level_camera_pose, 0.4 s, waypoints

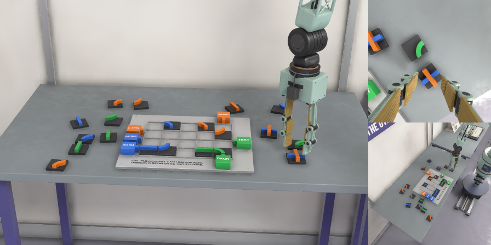R 356 863 1561, 0 100 0, 71 0 -71, 60. Base. Camera 926, 0 45 89, 100 0 0
R589716640500600500571500429060 B500500500

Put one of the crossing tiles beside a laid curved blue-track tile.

R589723640500600500571500429060
